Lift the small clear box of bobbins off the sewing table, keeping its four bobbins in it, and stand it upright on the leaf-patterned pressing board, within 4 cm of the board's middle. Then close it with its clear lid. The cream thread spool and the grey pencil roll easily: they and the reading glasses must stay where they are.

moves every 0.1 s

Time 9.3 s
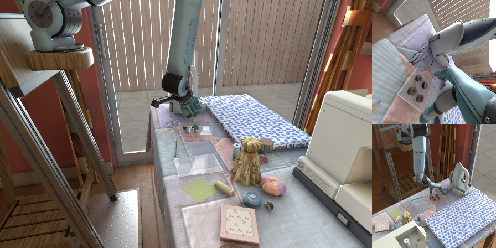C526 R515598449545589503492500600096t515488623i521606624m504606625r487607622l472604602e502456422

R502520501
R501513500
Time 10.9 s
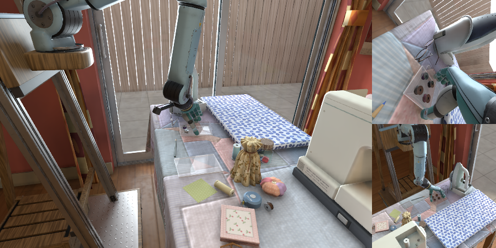C526 R516604449545589503492500600085t516496624i521597625m504596625r488593622l472597606e505462422

Rt499516501i500493501m500498500
Rt500515501i500492501m500497500
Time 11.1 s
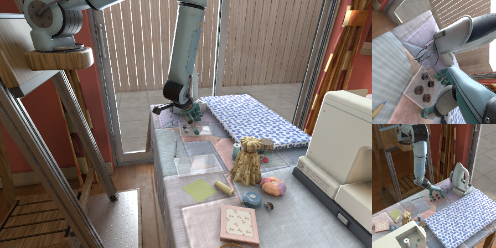C526 R516604449545589503492500600084t515497624i521597625m504597625r488592622l473593608e505462422

Rm500496500r500499500
Rm500495500
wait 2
R499489501
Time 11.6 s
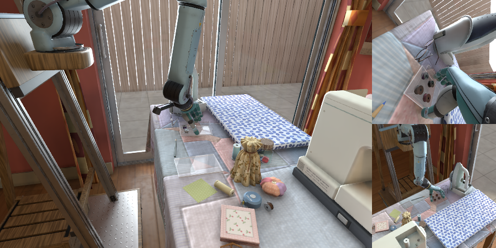C526 R516604449545589503492500600083t515498624i521597625m504597625r488591621l473591609e505462422

R500478501
R506461504
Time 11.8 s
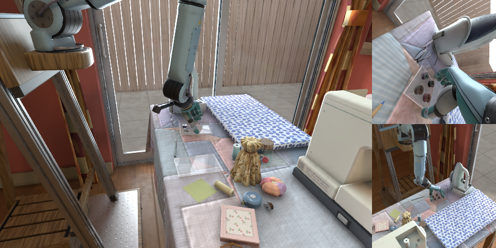C526 R516602449545589503492500600083t515498624i521597625m504597625r488591622l473591609e504459422

R514451507
R530455515
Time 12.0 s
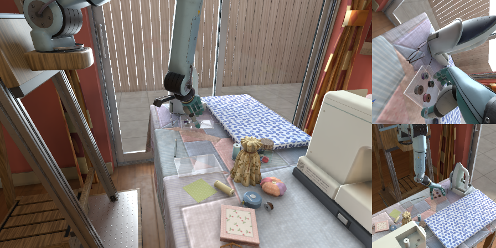C526 R518595450545589503492500600083t515498624i521597625m504597625r488591622l473591609e500452422

R545468522
R557482528
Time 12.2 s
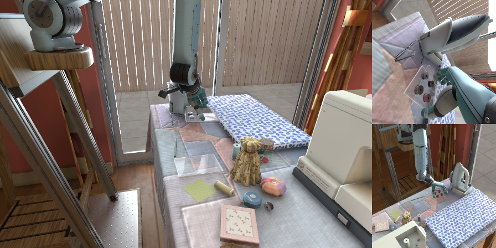C526 R521589452545589503492500600083t515498624i521597625m504597625r488591622l473591609e497446424

R562491530
R564495531
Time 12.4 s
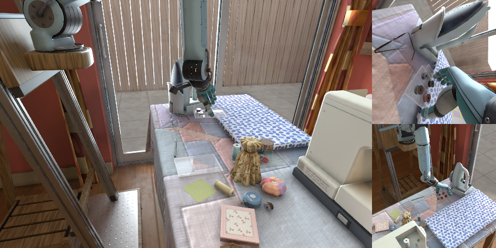C526 R533587458545589503492500600083t515498624i521597625m504597625r488591622l473591608e497446426

R565498530
R565499531
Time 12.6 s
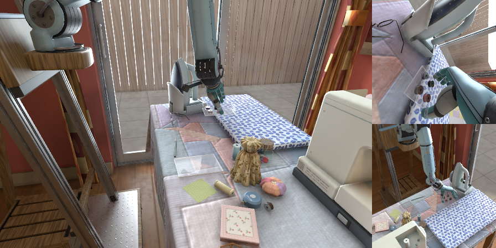C526 R541587461545589503492500600083t515498624i521597625m504597625r488591622l473591608e499448428

R564498531
R563498531
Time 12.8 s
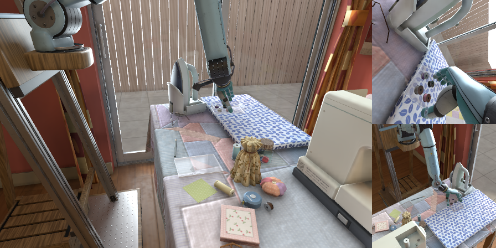C526 R554587468544590503492500600083t515498624i521597625m504597625r488591622l473591608e500452431

R561499530
R553504525
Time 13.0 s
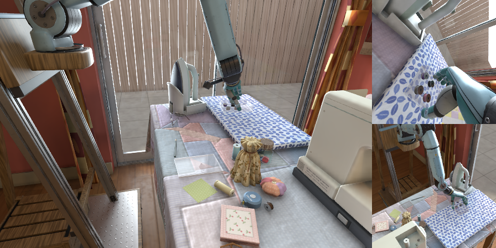C526 R565587473544590503492500600083t515498624i521597625m504597625r488591622l473591608e502456434

R542510520
R527517513
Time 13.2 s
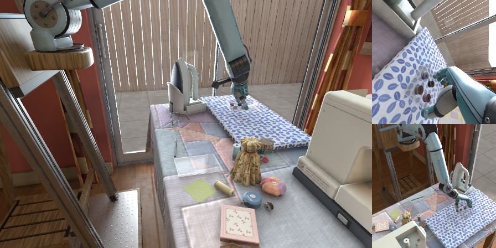C526 R573588477544589503492500600083t515498624i521597625m504597625r488591622l473591608e504461437

R515522508
R506521503
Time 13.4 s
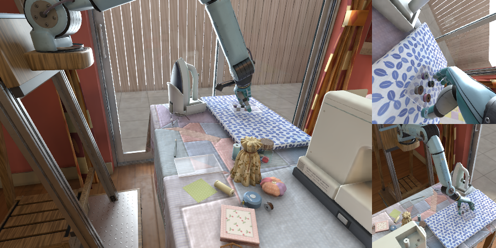C526 R576592478545589503492500600083t515498624i521597625m504597625r488591622l473591608e506465439

R502516501
Rt502513501i499492501l499501500
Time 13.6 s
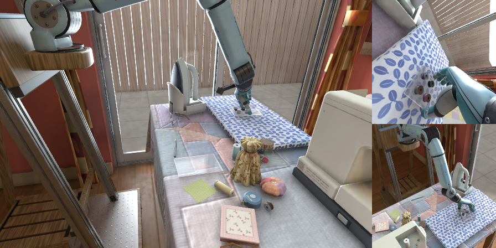C526 R577595479545589503492500600083t515498624i521597625m504597625r488591622l473591608e507468439

R499503500
hold
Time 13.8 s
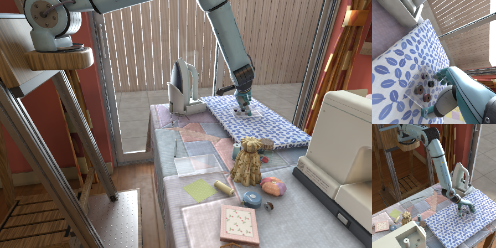C526 R577596479545589503492500600083t516498624i521597625m504597625r487591621l472592608e507469439

R499500500500501500500
hold
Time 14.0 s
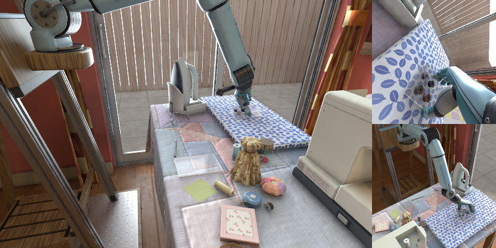C526 R577596479545589503492500600083t516498624i521597625m504597625r487591621l472592608e507469439

hold
hold
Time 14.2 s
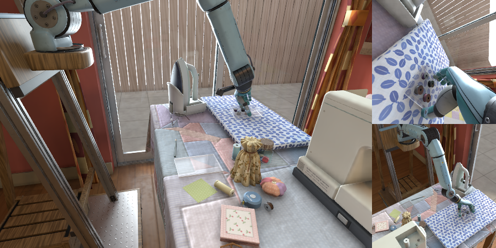C526 R577596479545589503493500600085t516497624i521597625m504597625r487591621l472592608e507469439

Rt500507501i500496501m500498500
Rt501500500i500499500m500499500
Rt500499500i500501500m500501500r500501500
Rl500501500
Rt500499500i500501500m500501500r500502500l500502499
Ri500501500m500502500r500503500l500502499
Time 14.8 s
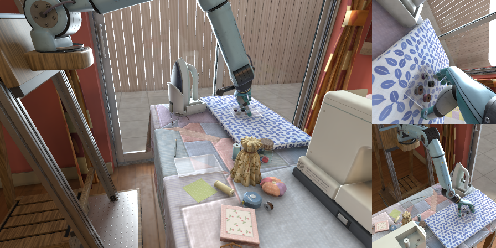C526 R577596479545589503493500600087t515496624i521598625m504598625r487591621l472592608e507469439

Rt500495500i500504500m500505500r500507500l500505498
Rt500493499i500508498m500508500r500515500l500510496
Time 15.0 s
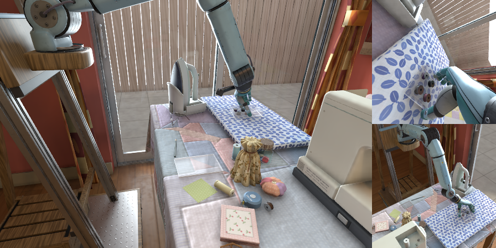C526 R577596479545589503493500600090t515494624i521600625m504600625r487594621l473592608e507469439

Rt500493499i500506499r501514499l500508496
Rr500509500l500508496
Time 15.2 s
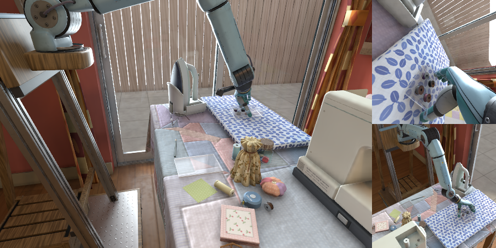C526 R577596479545589503493500600096t515491623i521604624m504605625r487602622l473598606e507469439

Rl499506497
Rr500500501
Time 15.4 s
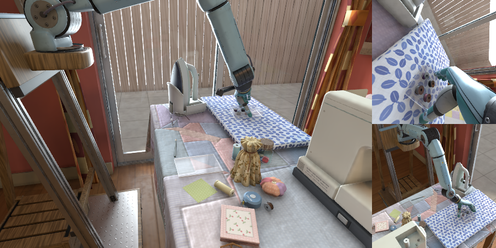C526 R577596479545589503493500600096t515487623i521606624m504606625r487608621l473602604e507469439

Rr500499500
R499498500
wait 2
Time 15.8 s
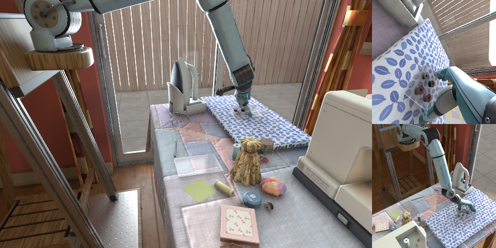C526 R577596479545589503493500600096t515487623i521606624m504606625r488607622l472604602e507469439

hold
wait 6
R499488500
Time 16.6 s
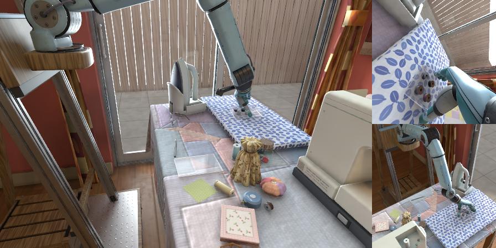C526 R577596479545589503493500600096t515487623i521606624m504606625r488607621l472604602e507469439

R498477499
R494462493
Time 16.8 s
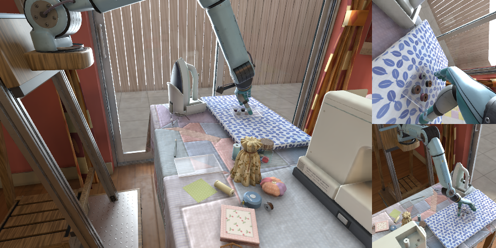C526 R577592479545589503493500600096t515487623i521606624m504606625r488607621l472604602e506467439

R487456483500499500500
R476463468500498499500
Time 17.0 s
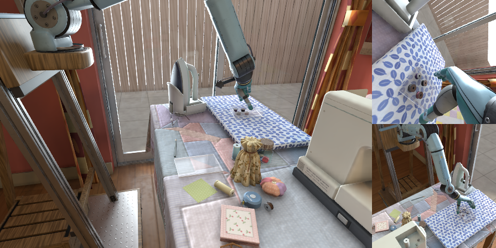C526 R575587477545589503493500600096t515487623i521606624m504607625r488607621l472604602e504461438

R466478455500497499500
R458491446500497499500
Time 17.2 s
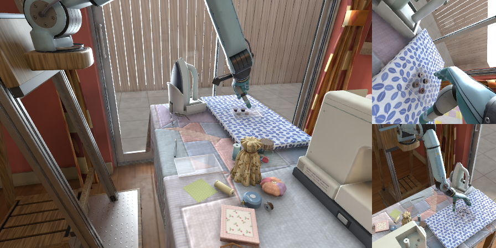C526 R571582470546589504492500600096t515487623i521606624m504607625r488607621l472604602e502455434

R456497442500497499500
R455498441500497499500
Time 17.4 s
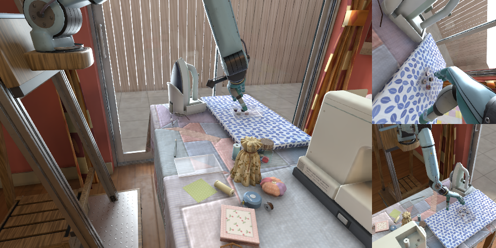C526 R562581459546588505489500599096t515487623i521606624m504607625r488607621l472604602e500451428

R455499441500497499500
R455499441500497499500
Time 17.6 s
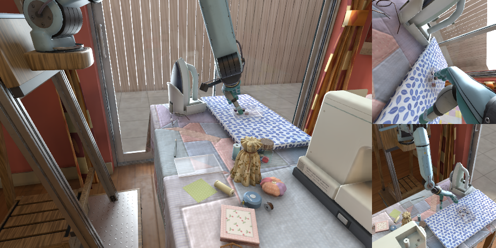C526 R555581449547588505488500599096t515487623i521606624m504607625r488607621l472604602e499448422

R455499441500497499500
R455499441500497499500
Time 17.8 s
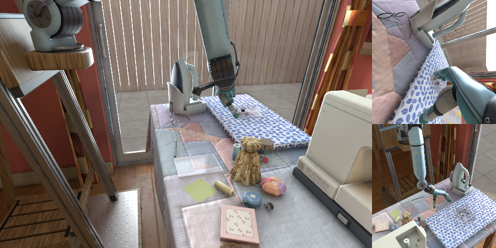C526 R550581442548588506487500599096t515487623i521606624m504607625r488607621l472604602e497446417

R455500440500497500500
R456499441500497499500e488496460
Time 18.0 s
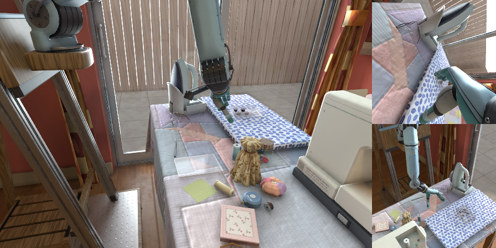C526 R542581430548587507484500599096t515487623i521606624m504607625r488607621l472604602e495445411

R455499441500497499500
R455499441500497499500
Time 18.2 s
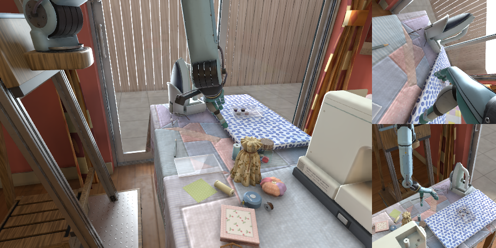C526 R535581420549587508483500599096t515487623i521606624m504607625r488607621l472604602e493444404

R455500441500497499500
R456504441500497499500
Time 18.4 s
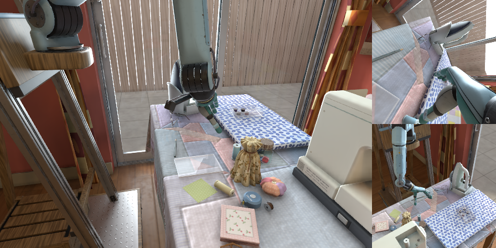C526 R529581413549587509482500598096t515487623i521606624m504607625r488607621l472604602e491444398

R456508442500497499500
R459517446
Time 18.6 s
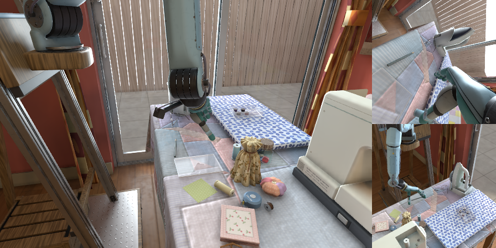C526 R521583401550586510479501598096t515487623i521606624m504607625r488607621l472604602e489445392

R462524451
R471526462
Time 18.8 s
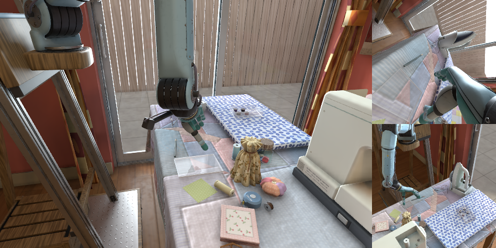C526 R515587393550586510479500598096t515487623i521606624m504607625r488607621l472604602e488448386

R479523474
R488515486
